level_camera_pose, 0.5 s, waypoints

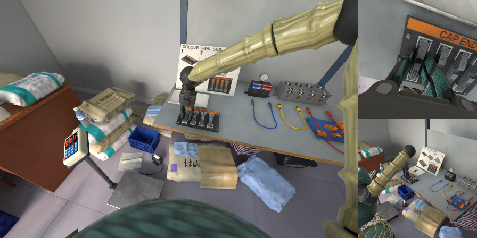R 46 517 565, -1 100 0, 96 1 -26, 31. Head 13 45. Camera 546, 0 70 71, 100 0 0
R511629391499600500596501474031 E500500

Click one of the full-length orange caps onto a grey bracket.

R514617391499600501596501471032
